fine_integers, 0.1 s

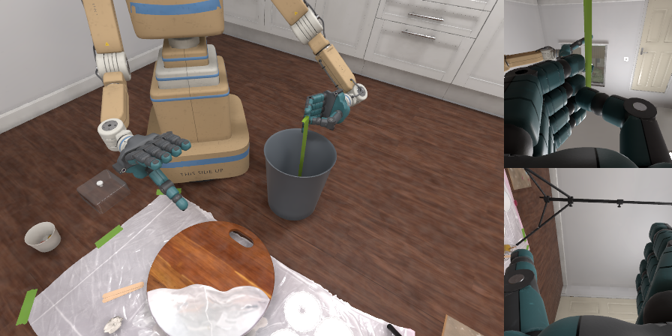R 735 -21 563, 75 67 -2, 0 3 100, 156, tips 0 -96 181, 43 93 183, 14 93 183, -14 93 183, -43 93 183. L 440 439 475, 53 -85 0, 85 53 0, 0, tips 0 -3 164, 43 -15 183, 14 -15 183, -14 -15 183, -43 -15 183. Camera 1235 99 1095, -69 11 -72, 15 99 0
73530,-2116,56287,7608,17456,16935,15640,0,-9614,18071,4273,9319,18343,1424,9318,18343,-1424,9318,18343,-4273,9319,18343,44039,43864,47476,7916,14241,-7820,0,0,-315,16424,4273,-1463,18311,1424,-1466,18312,-1424,-1466,18312,-4273,-1460,18310

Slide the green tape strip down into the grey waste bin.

73530,-2107,56292,7607,17453,16933,15640,0,-9728,18063,4273,9327,18309,1424,9327,18309,-1424,9327,18309,-4273,9327,18309,44036,43865,47473,7915,14244,-7819,868,0,1785,17524,4273,-2063,18211,1424,-2066,18212,-1424,-2066,18212,-4273,-2060,18210
